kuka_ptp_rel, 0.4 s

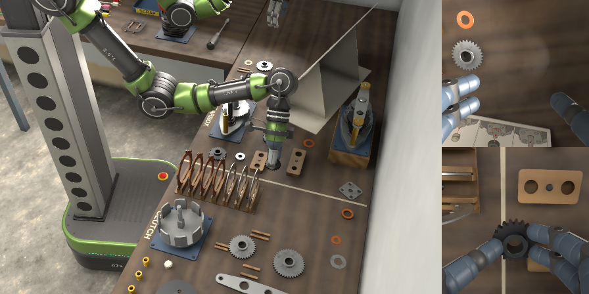R joints 2 26 83 -41 -108 -99, 610 -309 897, 0 1 -100, 12 99 1, 22, tips 0 -20 143, 12 19 146, -12 20 146. L joints 4 26 97 -35 -99 -132, 619 316 978, 0 0 -100, 42 91 0, 67, tips 0 43 145, 12 -42 147, -12 -42 147. Torso joints 624. Base. Camera 548 -1189 1863, -7 69 -72, 100 9 -1

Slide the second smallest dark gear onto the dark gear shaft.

R: PTP_REL {A1 -5.90, A2 -4.92, A3 15.13, A4 0.11, A5 -2.00, A6 -14.41}
R: GRIP(7.8)
L: PTP_REL {A1 -0.02, A2 0.04, A3 -0.11, A4 -0.01, A5 0.03, A6 0.03}
L: GRIP(67.3)
